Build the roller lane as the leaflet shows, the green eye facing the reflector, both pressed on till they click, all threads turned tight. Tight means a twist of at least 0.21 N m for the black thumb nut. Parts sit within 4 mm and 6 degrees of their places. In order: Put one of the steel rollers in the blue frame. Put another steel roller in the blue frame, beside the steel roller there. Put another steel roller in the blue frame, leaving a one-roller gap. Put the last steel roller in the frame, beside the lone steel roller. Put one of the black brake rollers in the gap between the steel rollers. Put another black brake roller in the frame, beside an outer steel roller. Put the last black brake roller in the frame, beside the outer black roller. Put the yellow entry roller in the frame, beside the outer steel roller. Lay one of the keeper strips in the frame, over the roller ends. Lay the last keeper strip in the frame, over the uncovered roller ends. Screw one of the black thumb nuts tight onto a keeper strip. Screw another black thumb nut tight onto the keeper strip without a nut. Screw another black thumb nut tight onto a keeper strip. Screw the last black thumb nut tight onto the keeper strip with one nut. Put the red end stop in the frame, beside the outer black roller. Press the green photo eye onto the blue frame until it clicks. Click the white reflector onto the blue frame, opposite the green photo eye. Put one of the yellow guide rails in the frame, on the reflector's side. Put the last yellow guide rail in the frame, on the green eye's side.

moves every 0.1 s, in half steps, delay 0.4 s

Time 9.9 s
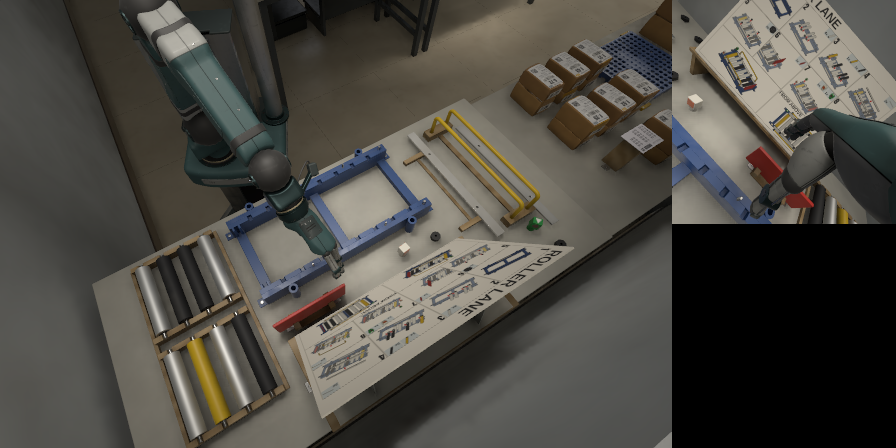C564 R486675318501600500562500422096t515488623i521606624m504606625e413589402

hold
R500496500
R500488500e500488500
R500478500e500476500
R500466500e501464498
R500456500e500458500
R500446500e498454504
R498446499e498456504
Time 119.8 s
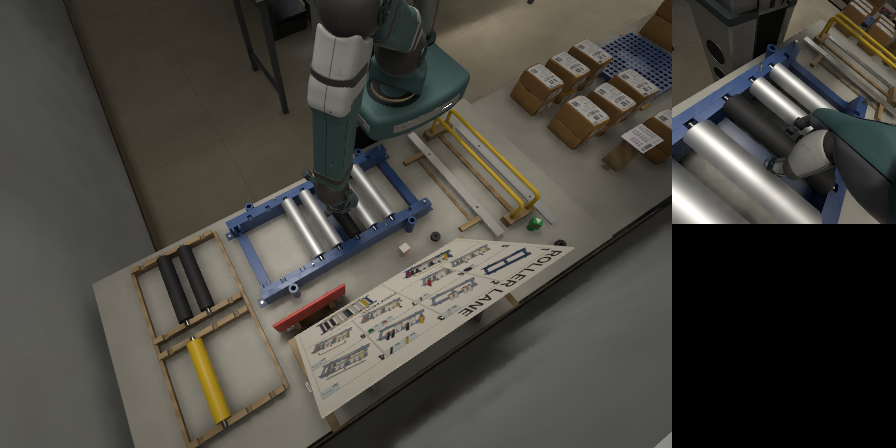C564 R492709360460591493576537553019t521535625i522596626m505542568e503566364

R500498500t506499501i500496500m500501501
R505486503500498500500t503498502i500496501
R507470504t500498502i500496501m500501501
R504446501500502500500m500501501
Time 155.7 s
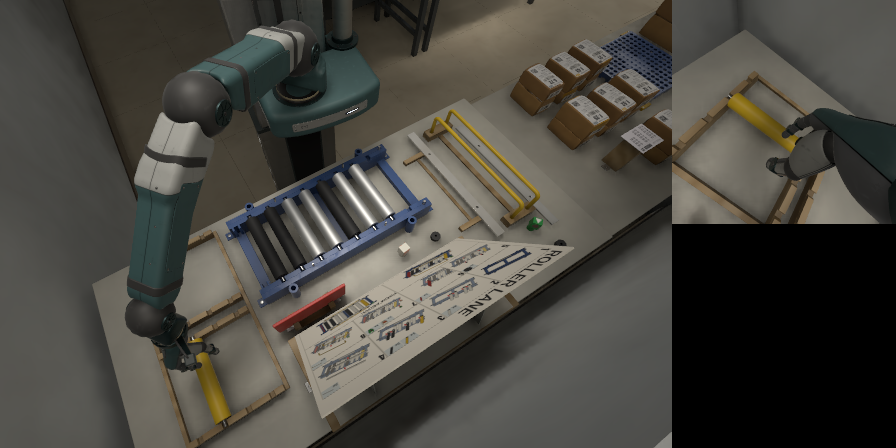C564 R419700263548587511424548455017t521536625i521596625m505541563e442602345

hold
hold
R496520495
R495540491
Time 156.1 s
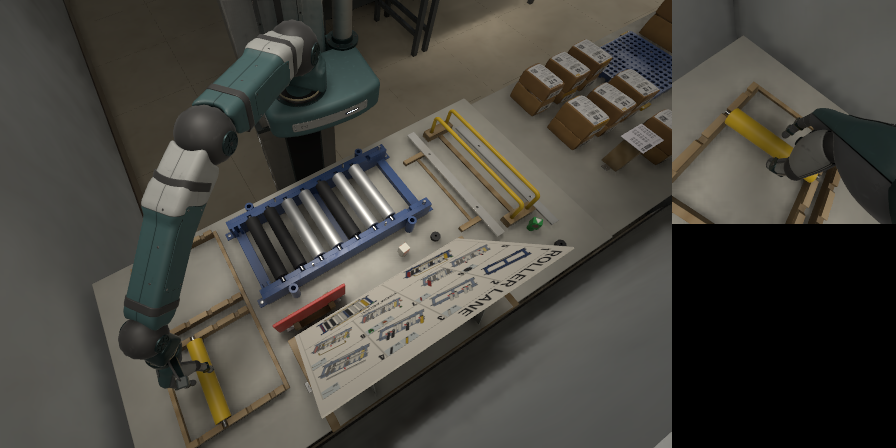C564 R417704258548587510424547455017t521536625i521596625m505541563e442606344

R496554495
R499550498
R503538503
R505524502
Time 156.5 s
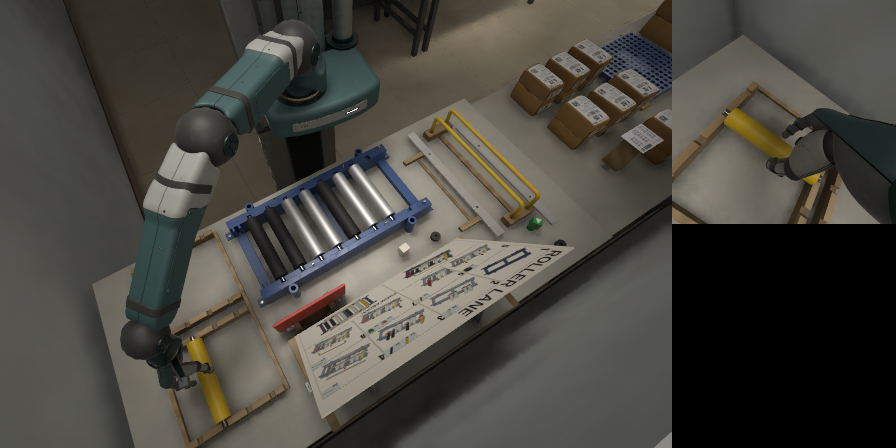C564 R417708258548587509424547455017t521536625i521596625m505541563e441611343

R505512502
hold
hold
R500502500
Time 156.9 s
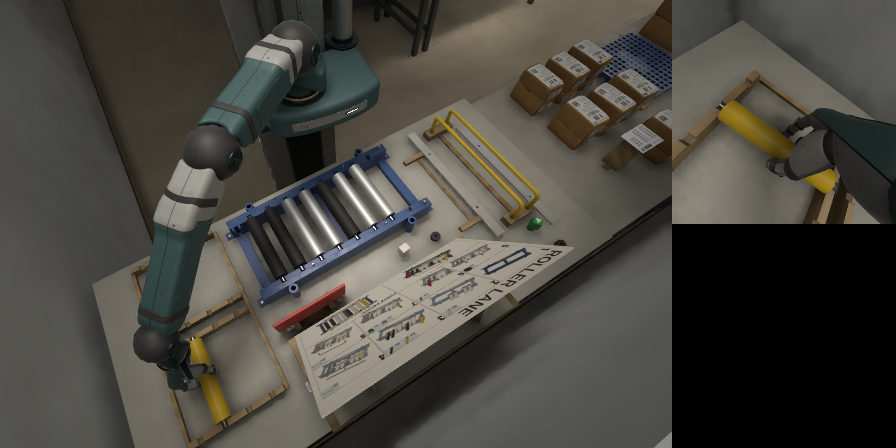C564 R417716258548587509424547455017t521536625i521596625m505541563e441617342

R500502500502500499500i500499500
hold
Ri500500499
Rt500510497
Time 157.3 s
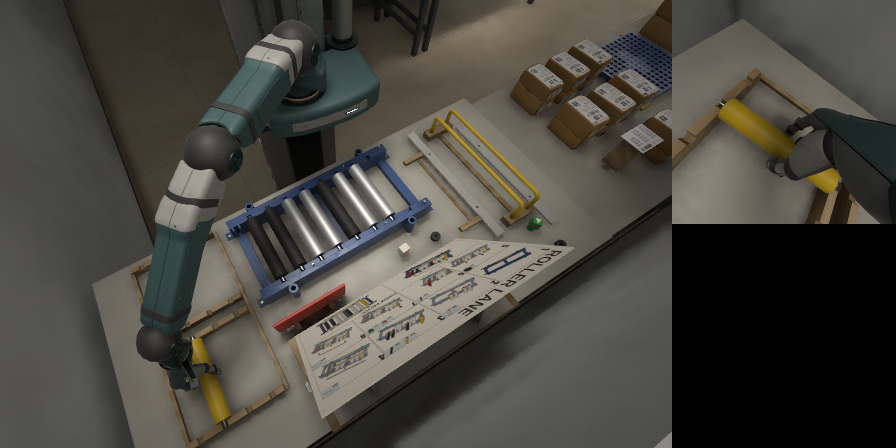C564 R417716258548587509424546455017t521536625i521596626m505541563e441617342

Rt501518494i500492500
Ri500481500
Rt502521490i500481500
Rt502525488i500482500m500499501
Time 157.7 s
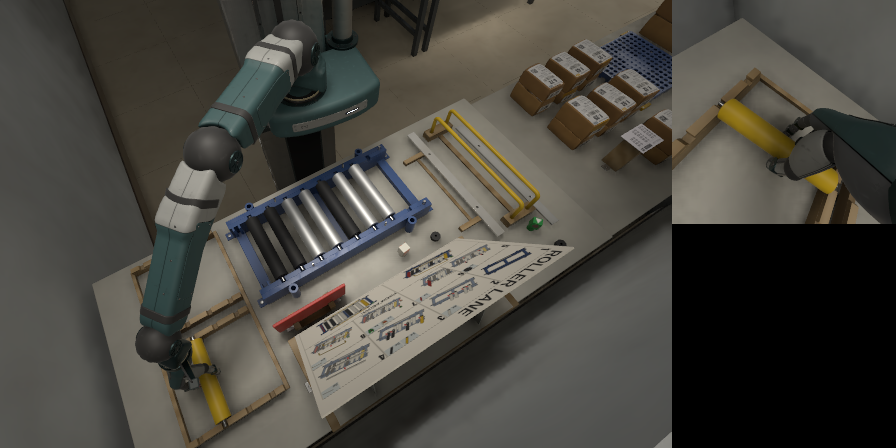C564 R417716258548587509424547455015t521538624i521595625m505541563e441617342

Rt502527487i501481499
Rt503526487i501480499m500499501
Rt504525487
Rm501500499
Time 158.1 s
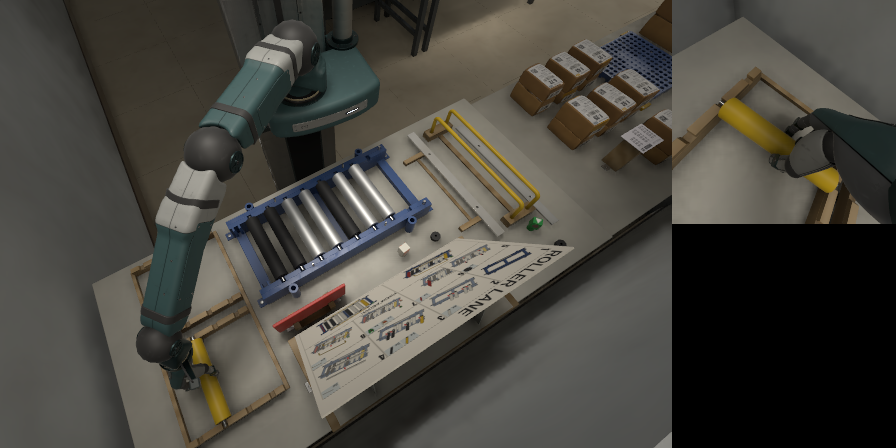C564 R417716258548587510424547455006t521543623i522589625m505540564e441617342

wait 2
R501484497
R501462497
R501432497
R500410500t504523488i499481500m499501500
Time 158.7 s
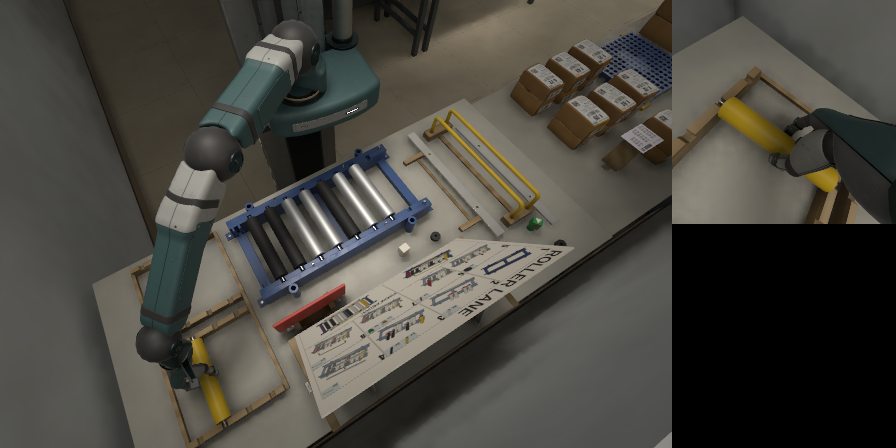C564 R417716258548587510424547456006t522544623i523589625m506540564e441617342

R500392500t505523488m498501500
R501386502t505522488m498502500
R510384509500496500500i498479499
R521390520503490501500t502520489
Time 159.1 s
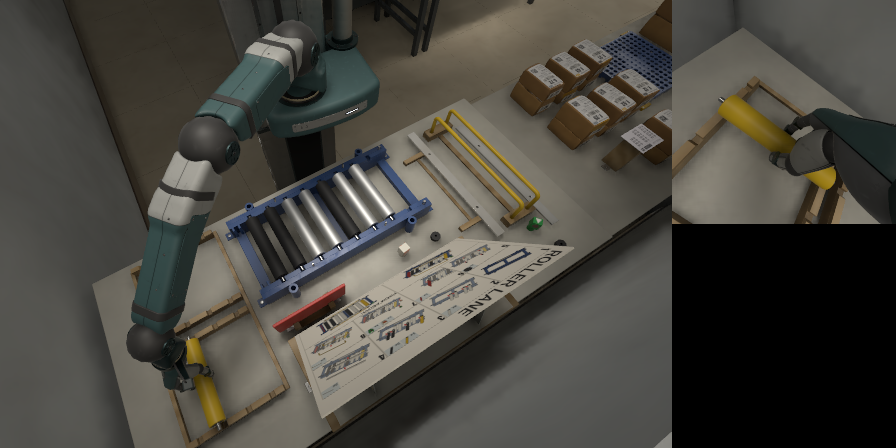C564 R417705258548587510424547456005t522546623i524591625m506540564e442608344

R539412541505478502500t500520489i499478499m501499501
R557438559507470502500
R568466570508464503500
R571486573510462503500
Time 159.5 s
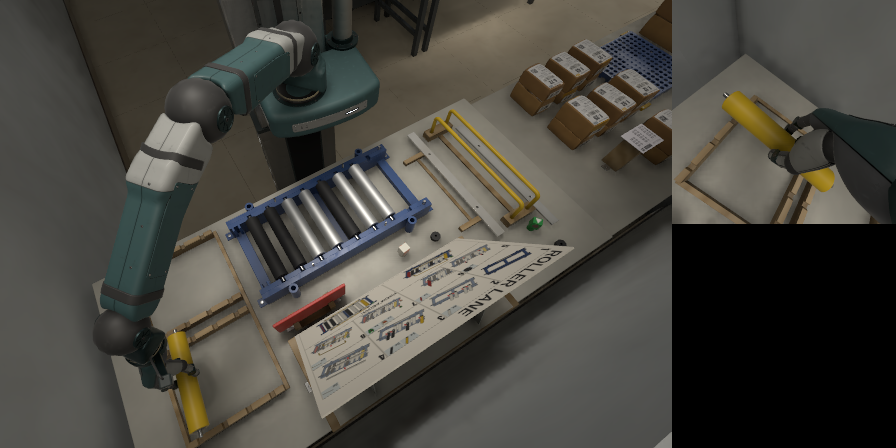C564 R419681260547587511425547453005t525547622i524593625m504542564e444591348

R571498573510460503500
R571500573508460503500
R571500571507460502500
R570498569507460502500
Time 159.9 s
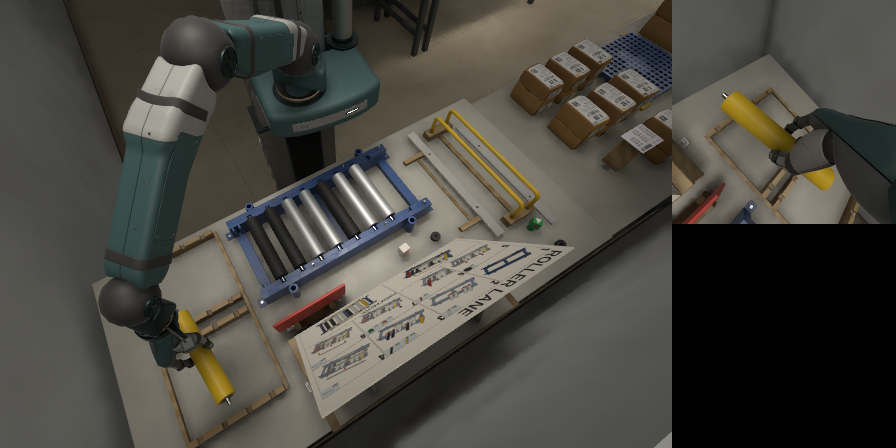C564 R432673274541587526437548439004t524547622i524593625m505541564e450574356

R567500568507460502500
R567500566509462501500
R566500565507462502500
R564498565507462502500
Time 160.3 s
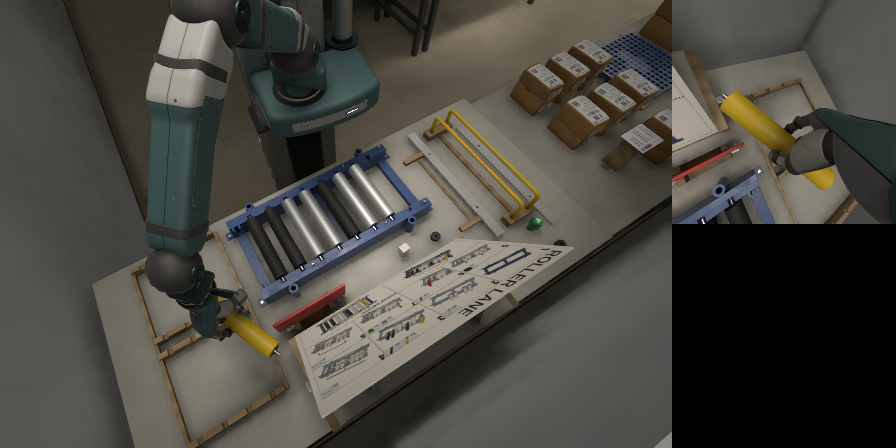C564 R446673289530586541456550426004t524547622i525593625m505541564e457564363

R561498564507460502500
R561498562507460502500
R560500560506462500500
R559500559504462500500
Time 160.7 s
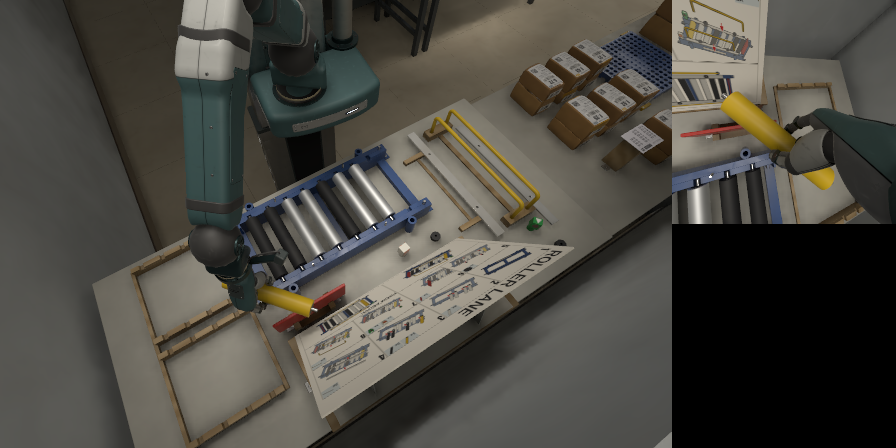C564 R459673304516584551477554419004t524547622i525593625m505541564e464557369

R557500557504462500500
R557498557504462500500
R554500556506460500500
R553500554506460500500
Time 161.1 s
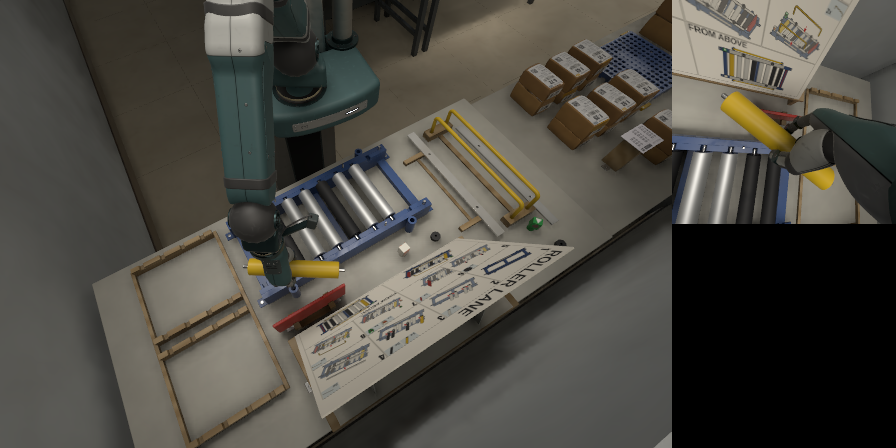C564 R471673317500582557500557418004t524547622i525593625m505541564e470553375

R553500553504462500500
R550498551504462500500
R548498552504462500500
R547498550504462500500
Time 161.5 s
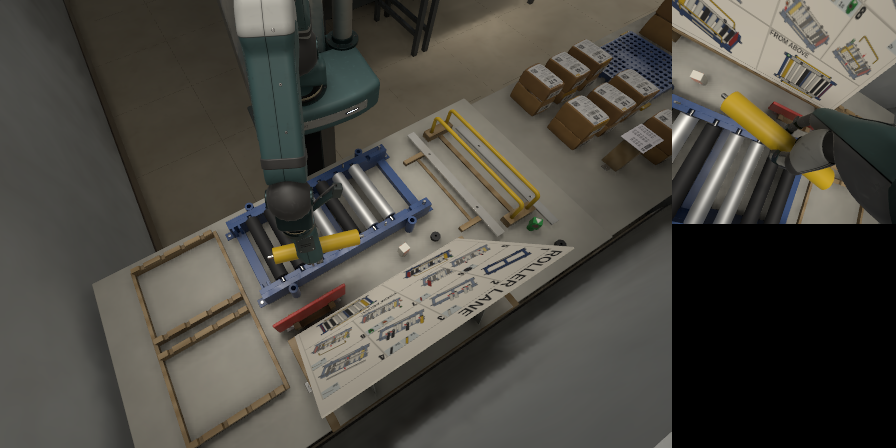C564 R481673329483580557523560423004t524547622i525593625m505541564e475550380

R545500549504462500500
R545500549504460500500
R542500548504460500500
R542498548504462500500
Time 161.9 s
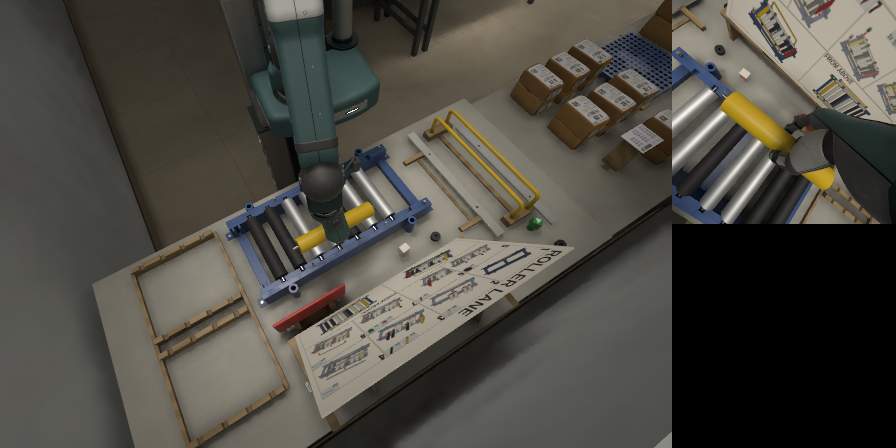C564 R491673339467578552543562434004t524547622i525593625m505541564e480547386

R541498546504462500500
R539500545504462500500
R538500543503462501500
R536500544503462501500
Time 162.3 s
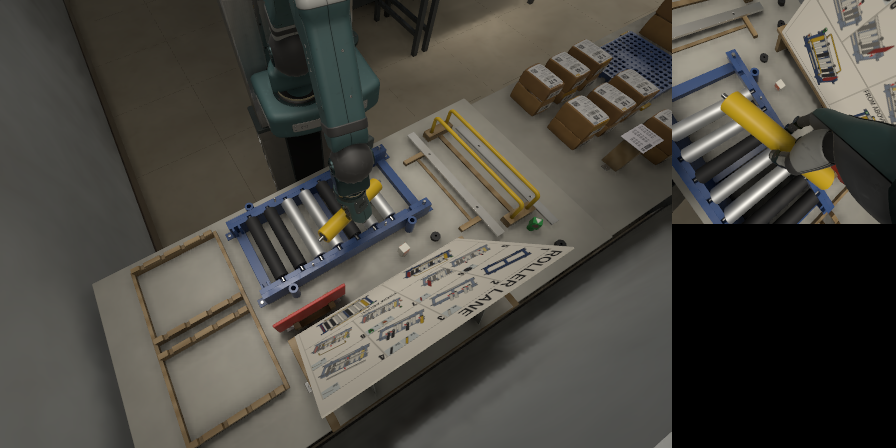C564 R500673349453577543559564451004t524547622i525593625m505541564e484546390

R536498544504462500500
R536498542504462500500
R535500540504460500500
R533500541503460501500
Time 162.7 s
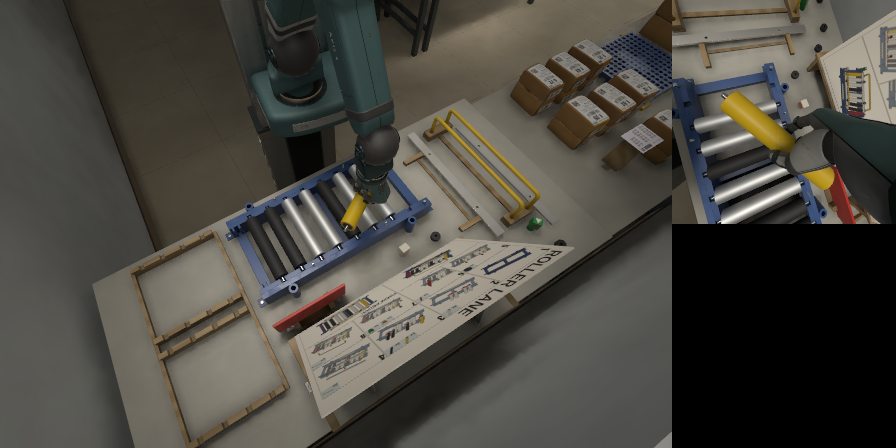C564 R508673359442576530570565471004t524547622i525593625m505541564e488545394

R533500541503462501500
R531500542503462501500
R531504542504462500500
R532510539504462500500
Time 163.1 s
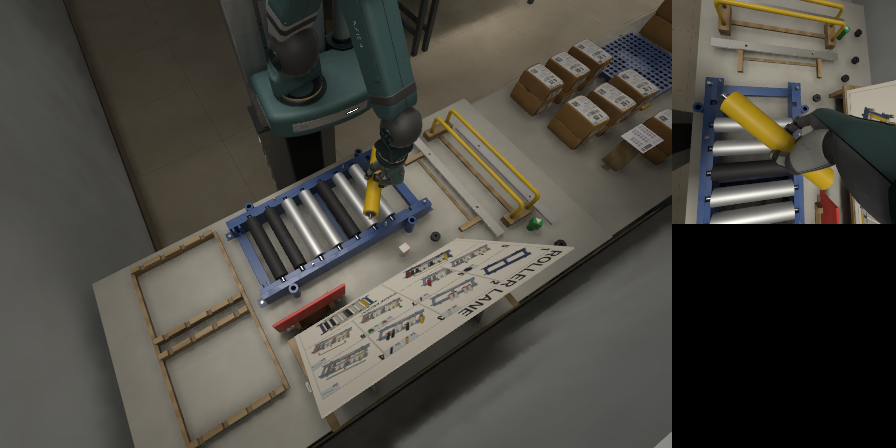C564 R516673367435575514575566494004t524547622i525593625m505541564e492545398

R532520539504462500500
R532534537504462500500
R528560534503466501500
R521582526503472501500
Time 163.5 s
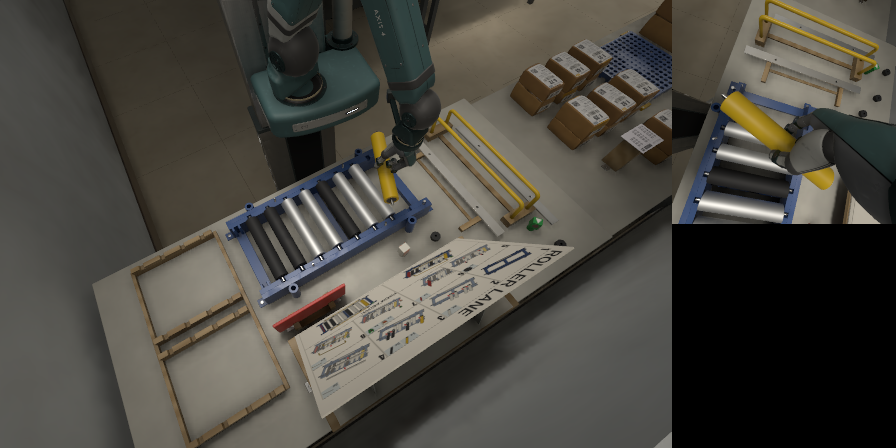C564 R524675377433574495572567520004t524547622i525593625m505541564e497545401

R511590513502484499500
R503582501500494500500
R497558497
R497534497
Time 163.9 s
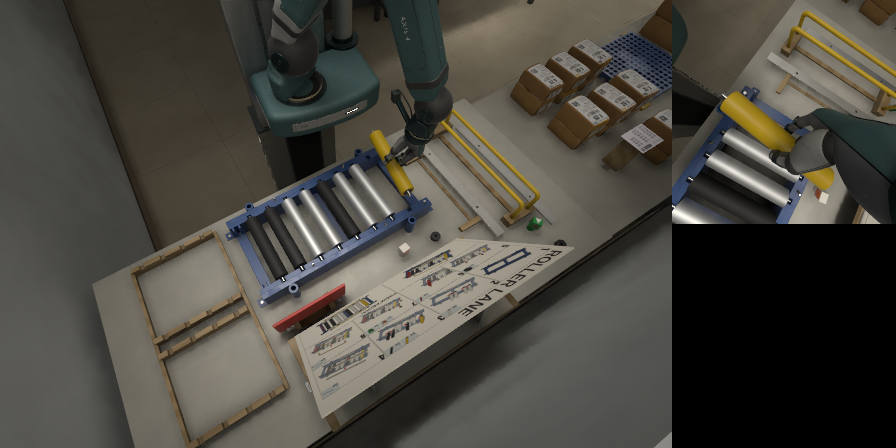C564 R530686383434573483565567536004t524548622i525593625m505541564e510551400

R497514497499500498500
hold
hold
hold
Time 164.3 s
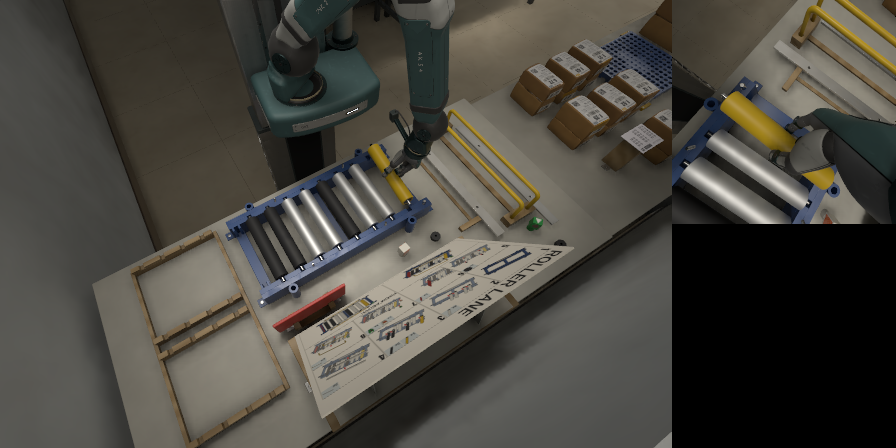C564 R530699384435573481564567538004t524548622i525593625m505541564e520559395

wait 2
R499510496499496498500
R499520492498492494500
R499528492498490494500
R498528494499492496500
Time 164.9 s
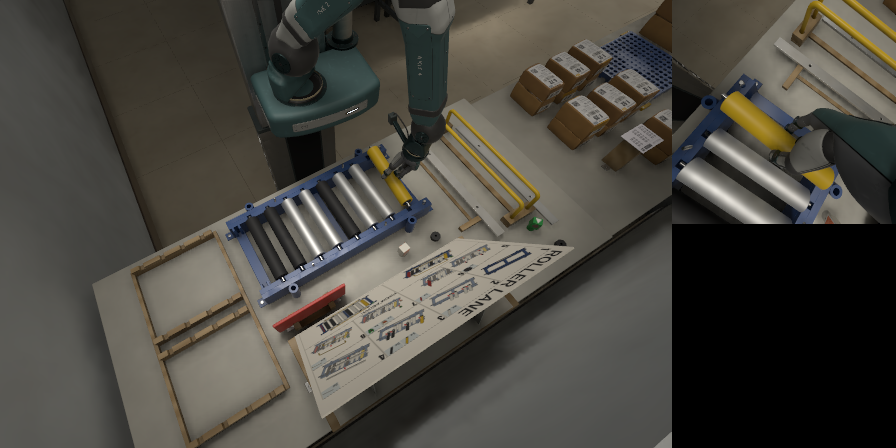C564 R530700383435574481565566537004t524548622i525593625m505541564e520559394

R499524496
R499518498
R499510498499500498500
R499504498
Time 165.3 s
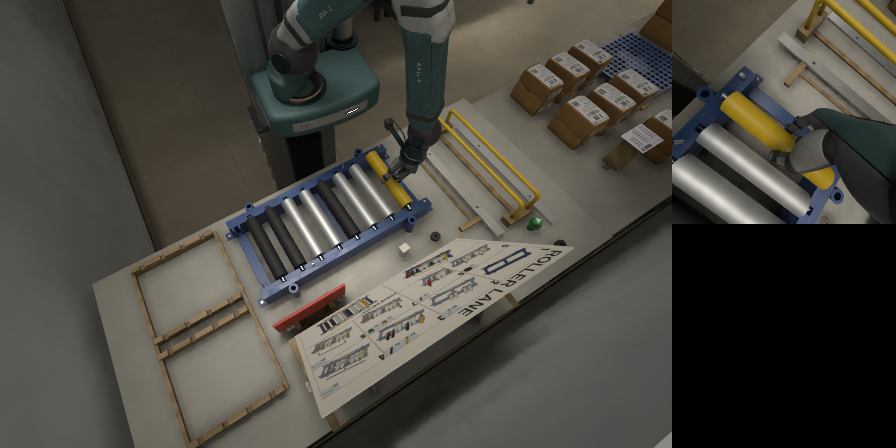C564 R530705382439576477564565541004t524548622i525593625m505541564e523562392

hold
hold
Rt502520489m501499499
hold
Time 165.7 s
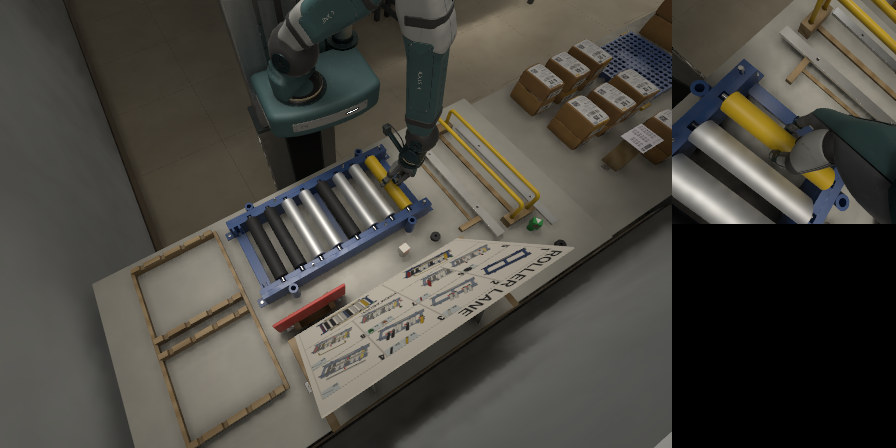C564 R530708382440576476565564541004t524547622i525593625m505541564e524564391

Rt498479505i500505500m501499498
R500500500t497466506i500506500
Rt497461505i500506500m500501500
Rt499486501i500503500
Rt499511498i498499500
Rt499517498i497497500m499500501
Rt499516497
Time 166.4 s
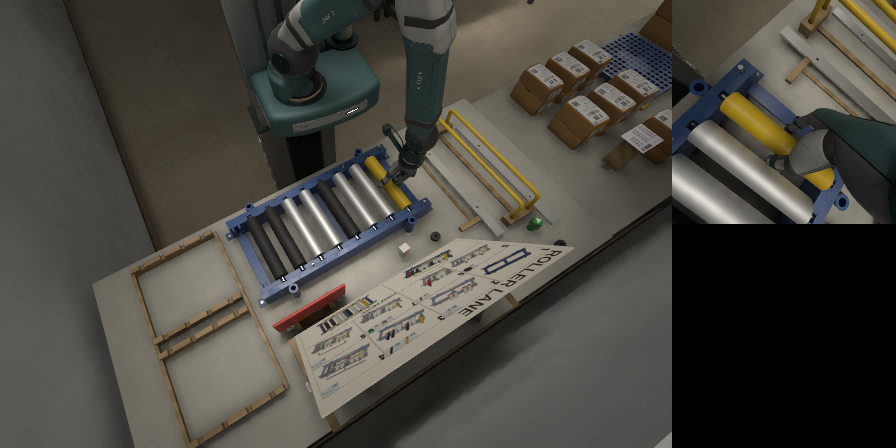C564 R530708382440576476565564541029t522524628i525598625m506539563e524564391

Rt500510498
Rt500506499i499499500
hold
hold
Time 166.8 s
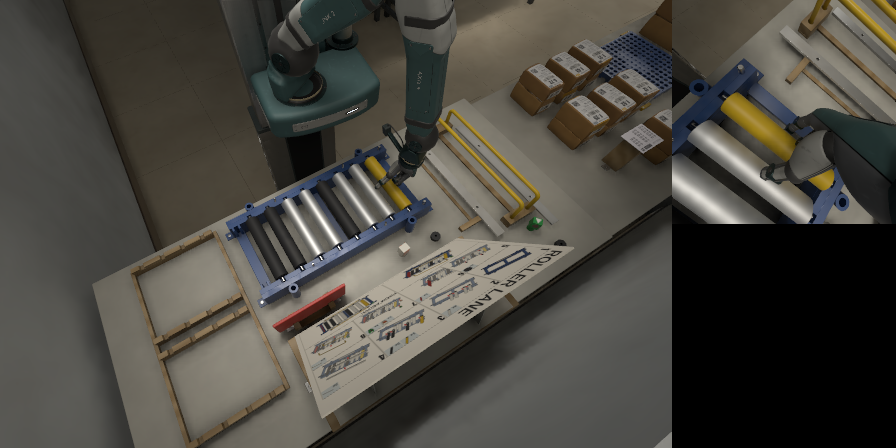C564 R530708382440576476565564541026t521528626i522597625m505540564e524564391

hold
R506490504500496500500i499499501
R514476509500494500500i499498501
R512452508i500498501
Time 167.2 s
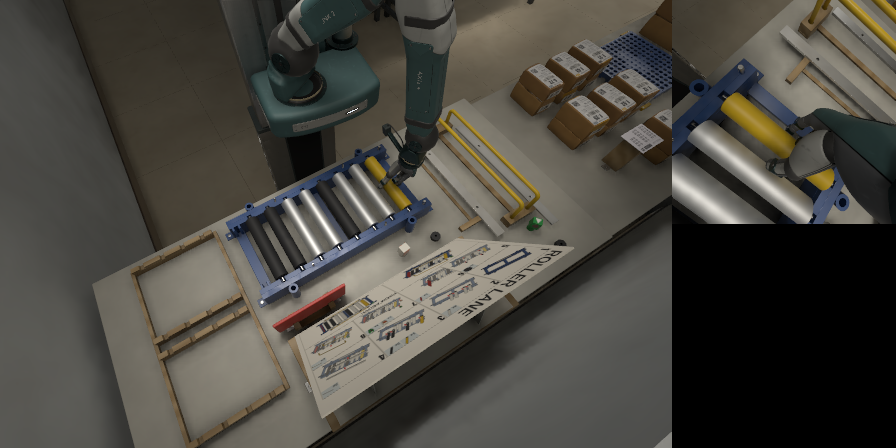C564 R530708382440576476565564541018t520535625i521596625m505540564e524564391

R511432506500502500500i501497501
R532418516499518503500i501498500
R561412530495536504500i500500499
R583414543493552505500i500502499
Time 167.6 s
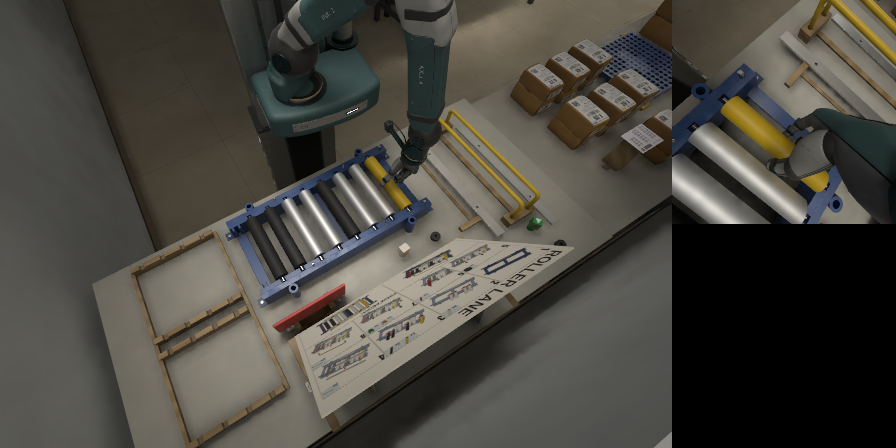C564 R532703383440576474564564542018t520535625i521596626m505540564e522561394

R589420547491562504500
R588432545491564504500
R588442543493564503500
R588456543493566503500
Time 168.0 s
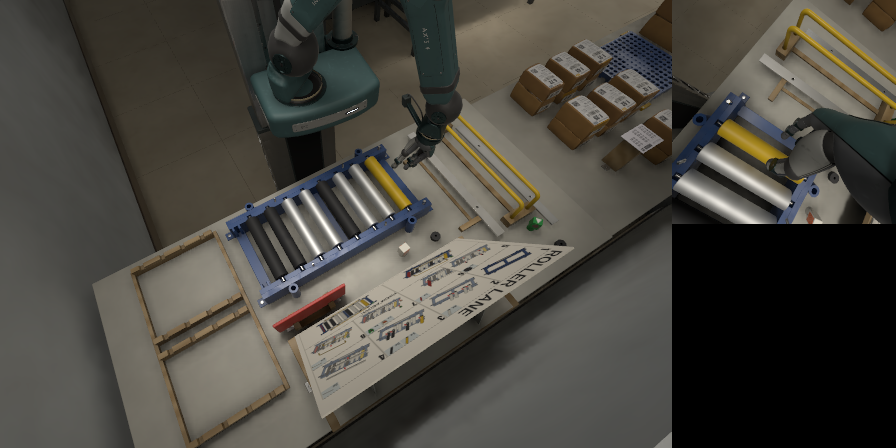C564 R543685389434574486570567525017t520535625i521594626m505540564e514552404

R586466544491566504500
R582478541493566503500
R581486542492564501500
R581496542492564501500
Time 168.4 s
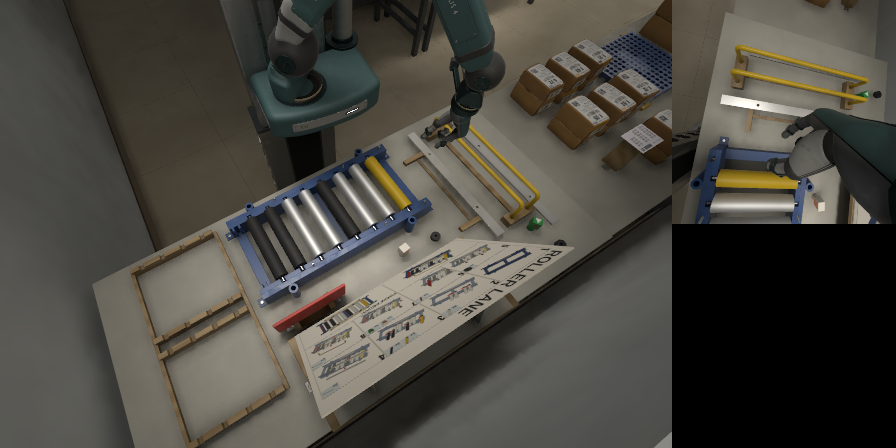C564 R561672400433573513572569488018t520535625i521595625m505540564e515552410

R579506544492566501500
R579516542492566501500
R578526545492566501500
R578536545492564501500
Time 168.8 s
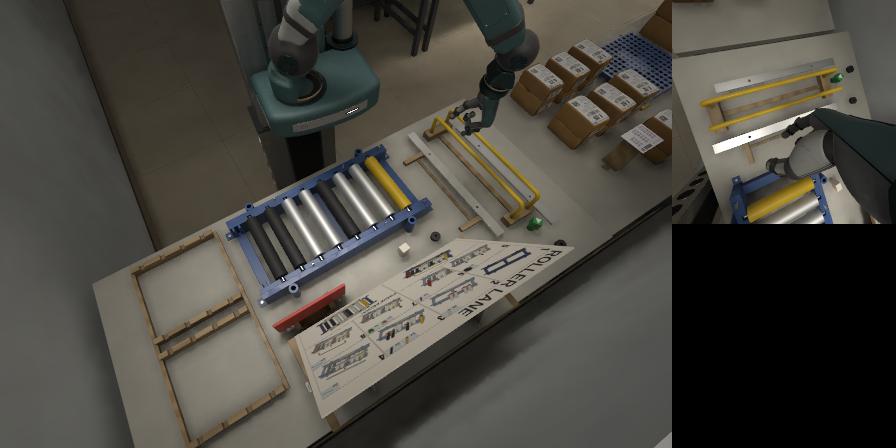C564 R579669410443573538556568453018t520535625i521595625m505540564e522556413

R576544546491566499500
R576554546491566499500
R576562548491564499500
R576574548491564499500
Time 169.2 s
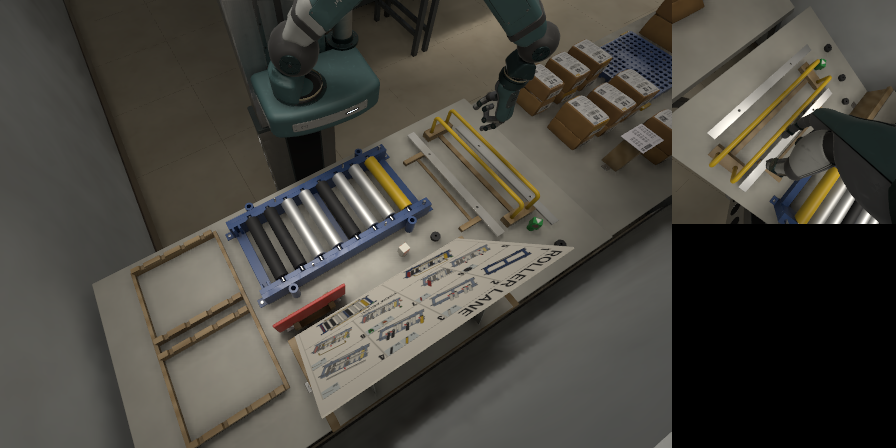C564 R596674420464575555527565429018t520535625i521595625m505540564e532564417

R574580546491562499500
R560578539493554498500
R546566529495540498500
R525550516497524497500
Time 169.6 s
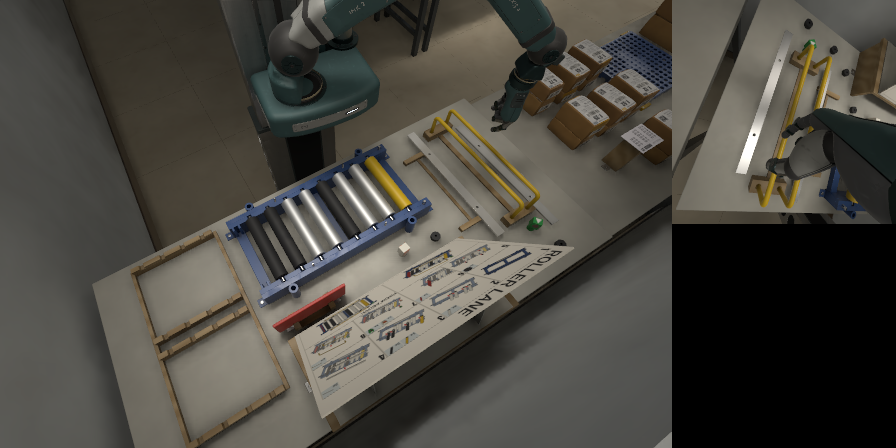C564 R613687431491579560491560420018t520535625i521595625m505540564e543578422

R508532505
R502514499
hold
R500500500500500500500
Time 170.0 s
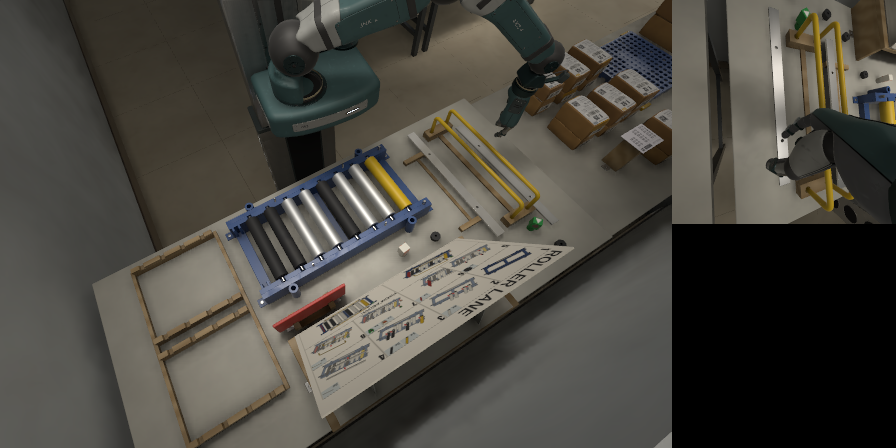C564 R624701437509582557468556424018t520535625i521595625m505540564e551593426

hold
Ri499499501
Ri501518495
Ri502519494
Ri502519493
Ri502518491
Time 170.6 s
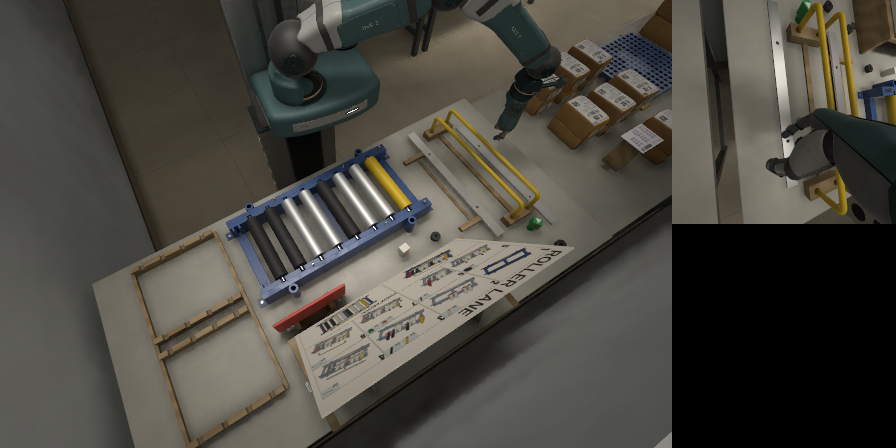C564 R624703437509582556468556424018t520535625i521596625m505540564e552594426

Ri501513492
hold
hold
hold
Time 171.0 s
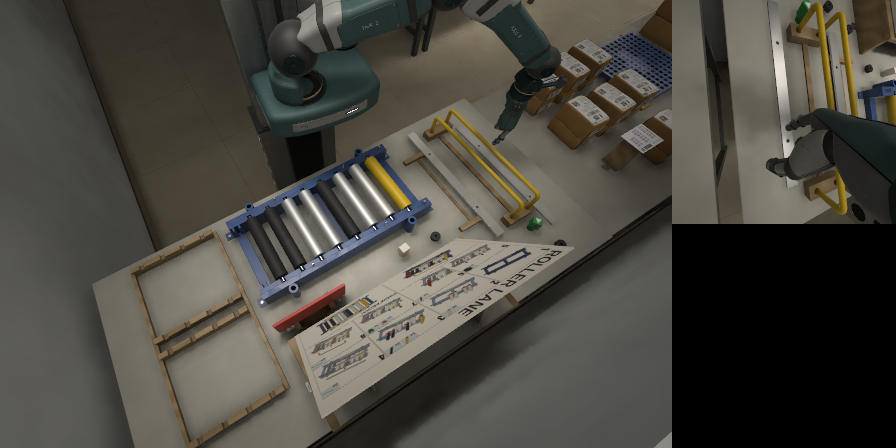C564 R624703437509582556468556424028t520535625i523617619m505540564e552594426

hold
R491510493t500501499
R482522488500502500500
R475532484500504500500
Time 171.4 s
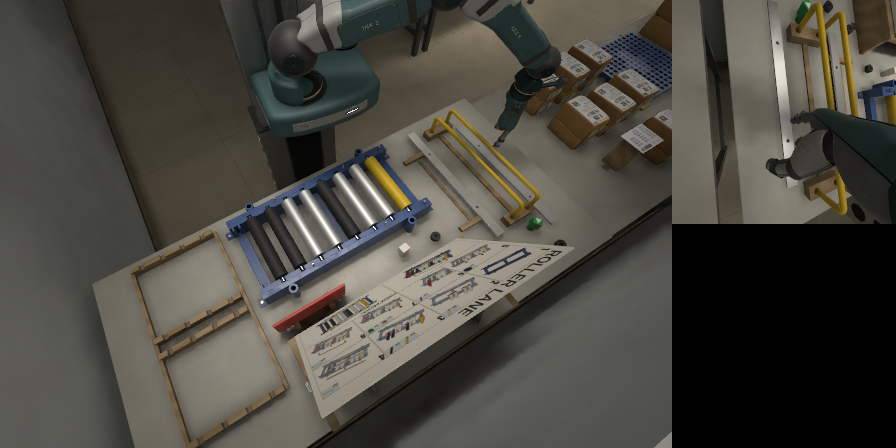C564 R624703437509582556468556424034t520535625i524628612m505540564e552594426

R474534482t500501500
R480530488500502500500
R491524493
R497518499
R500512500
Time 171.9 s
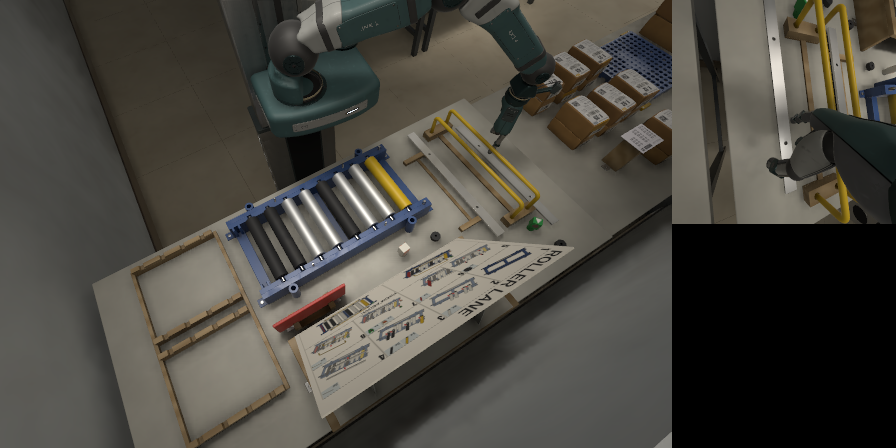C564 R621708434510582556466556424033t520536624i524628612m505540564e552594425

R500506500
hold
Ri500499501
Ri500496503
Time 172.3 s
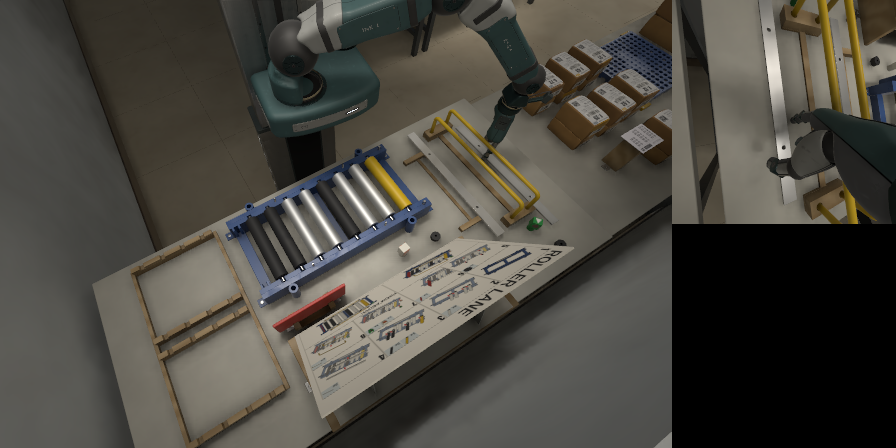C564 R619713433511582556466556425032t520537624i524628612m505540564e552596424

R500502500i500494505
R508502505
R520502512i500497502
R527502515i501501499
R533502517i502505497
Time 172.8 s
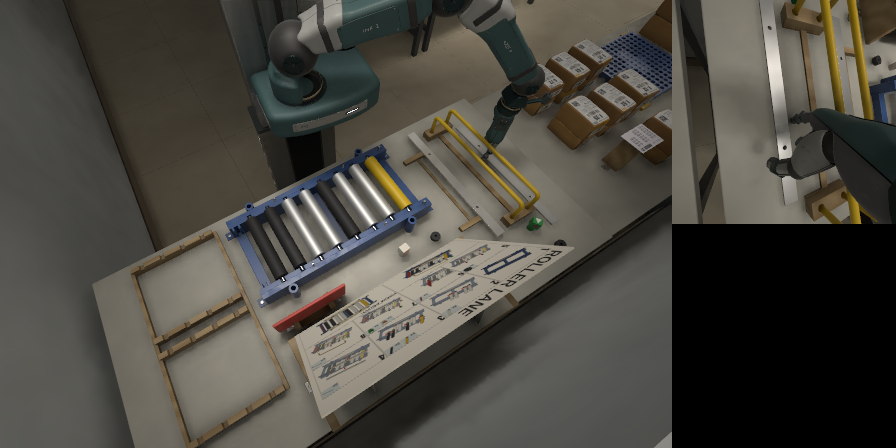C564 R619713433511582556466556425031t520537624i524626613m505540564e552596425

R534502517i503507495
R534502517i503507495
R527500513i503504497
R519500510i501499501
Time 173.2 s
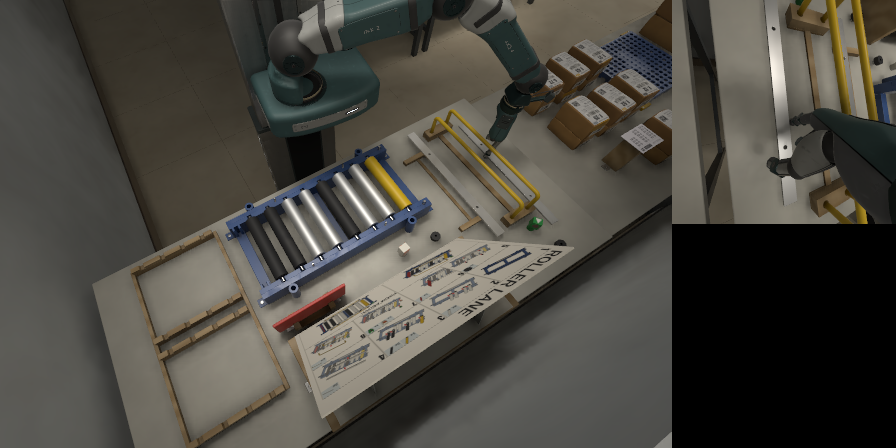C564 R623713436510582556466556425031t520537624i523626614m505540564e554601426

R513500506500500500500i500496503
hold
hold
hold
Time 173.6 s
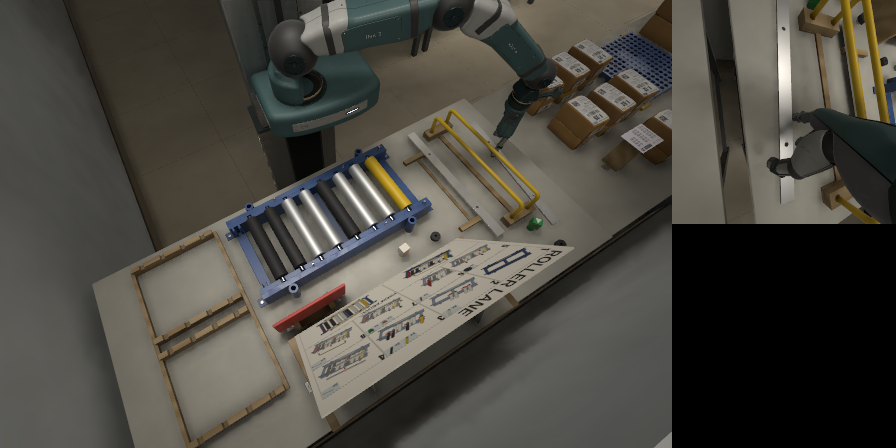C564 R629714439510582556466556424034t520537624i526633608m505540564e555607428

R497484499
R495464498499498498500
R491442505501490497500
R484436515502480495500
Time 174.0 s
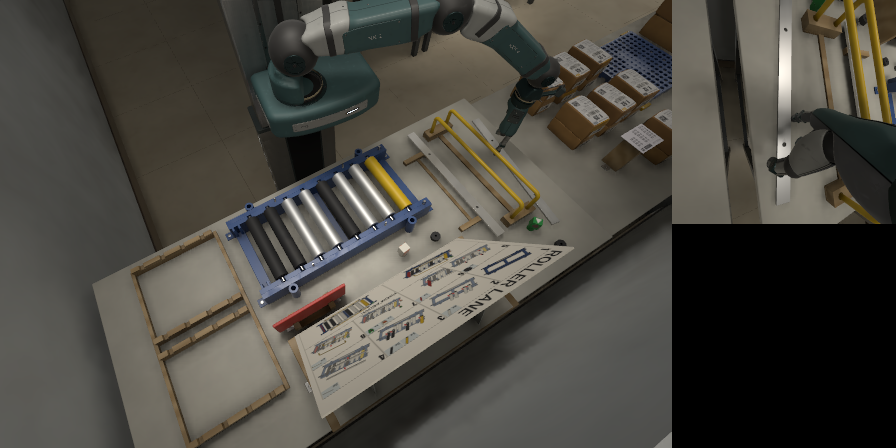C564 R630713440510582556466556424033t520537624i525630611m505540564e555608428

R472454528505464490500
R459482537504450483500
R452498542504442483500
R452500542502440482500
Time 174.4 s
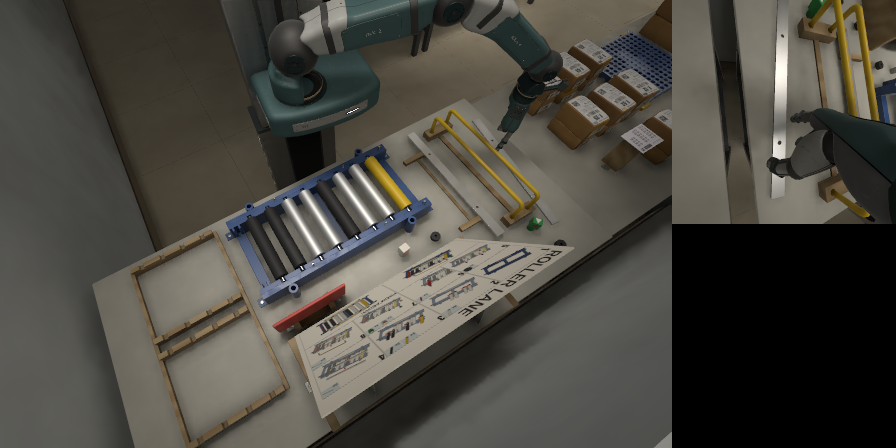C564 R629705441509582557470557423033t520537624i525629611m505540564e553598428

R452498542502440482500
R452498542500442483500
R453498544498442484500
R453500544497442482500
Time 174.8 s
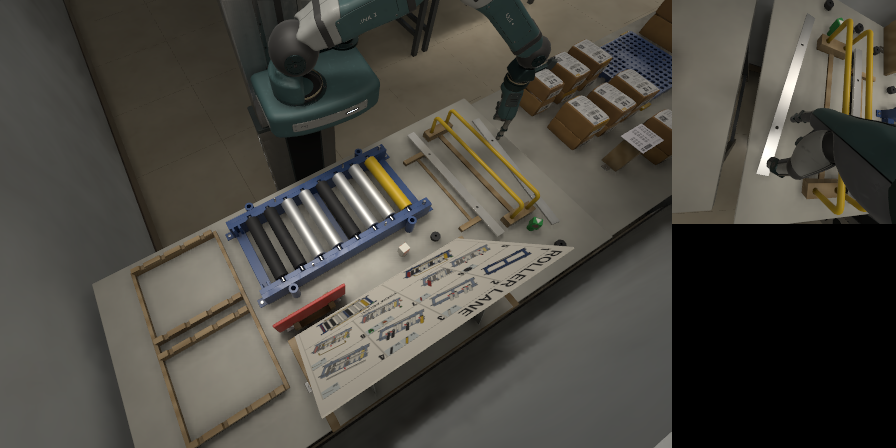C564 R620701449497580560505560420033t520537624i525629611m505540564e547586432

R453498544497440482500
R452498542495442482500
R459498539495450482500
R465500533495460487500
